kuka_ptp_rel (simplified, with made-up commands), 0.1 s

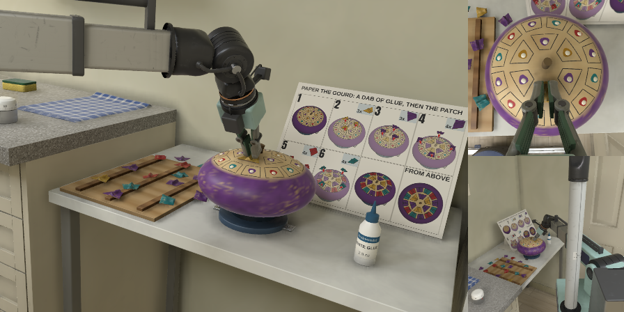R joints -21 89 114 106 24 -64 -46, 745 359 968, 27 50 -82, 88 -47 0, 6. Torso joints 673. Base. Camera 683 -514 1215, 3 96 -29, 100 -1 8

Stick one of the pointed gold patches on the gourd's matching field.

PTP_REL {A1 0.01, A2 -0.03, A3 -0.2, A4 -0.2, A5 0.06, A6 0.04, A7 -0.06}
GRIP(24.0)
